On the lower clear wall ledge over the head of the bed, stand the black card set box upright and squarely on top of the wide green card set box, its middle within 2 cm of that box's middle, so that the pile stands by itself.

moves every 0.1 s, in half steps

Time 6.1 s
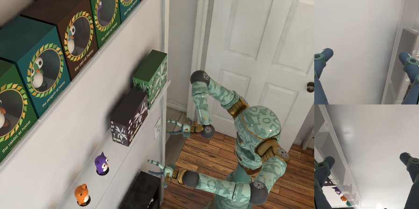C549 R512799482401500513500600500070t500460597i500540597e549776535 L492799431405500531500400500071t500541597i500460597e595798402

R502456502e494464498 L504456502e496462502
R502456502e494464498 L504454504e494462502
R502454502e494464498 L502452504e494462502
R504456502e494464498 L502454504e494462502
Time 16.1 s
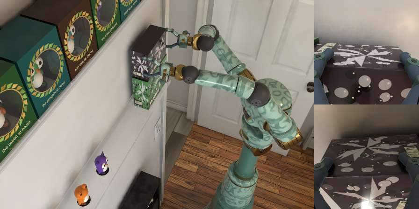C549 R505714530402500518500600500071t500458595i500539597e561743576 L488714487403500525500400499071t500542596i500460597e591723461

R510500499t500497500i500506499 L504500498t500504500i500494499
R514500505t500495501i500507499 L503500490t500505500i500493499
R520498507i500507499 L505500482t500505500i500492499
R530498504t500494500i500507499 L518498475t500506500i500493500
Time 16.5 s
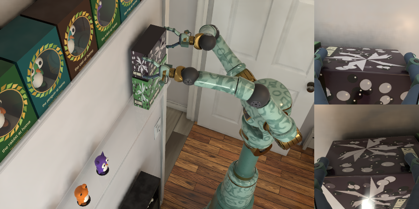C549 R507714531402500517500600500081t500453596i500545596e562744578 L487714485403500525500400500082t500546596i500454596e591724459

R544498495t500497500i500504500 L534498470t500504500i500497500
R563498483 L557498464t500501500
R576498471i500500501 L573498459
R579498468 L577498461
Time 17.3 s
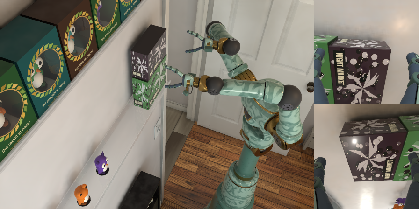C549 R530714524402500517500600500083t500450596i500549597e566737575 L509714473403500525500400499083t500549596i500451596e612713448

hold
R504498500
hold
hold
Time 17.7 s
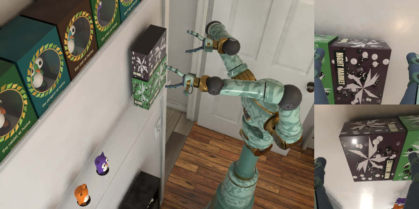C549 R530714524402500517500600500083t500450596i500549597e566736574 L509714473403500525500400500083t500549596i500451596e613713447

hold
R506498494 L504498496
R507498492 L503498492
L503498492
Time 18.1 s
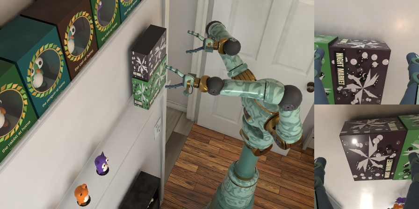C549 R531714523402500517500600500083t500450596i500549597e566736574 L509714472403500525500400499083t500549596i500451596e612713447

hold
hold
hold
hold
hold
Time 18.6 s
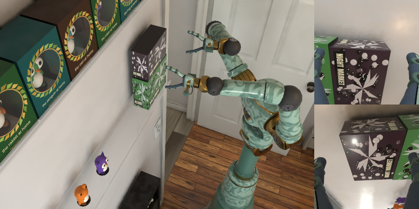C549 R531714523402500517500600500083t500450596i500549597e566736574 L509714472403500525500400500083t500549596i500451596e612713447

hold
hold
hold
hold
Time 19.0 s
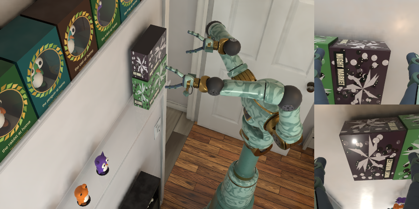C549 R531714523402500517500600500083t500450596i500549597e566736574 L508714472403500525500400500083t500549596i500451596e612713447

hold
hold
hold
hold
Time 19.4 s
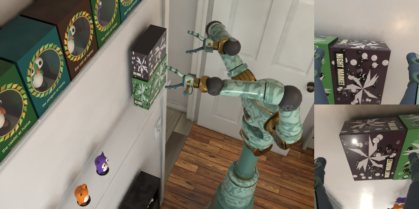C549 R531714523402500517500600500083t500450596i500549597e566736574 L508714472403500525500400499083t500549596i500451596e612713447

done
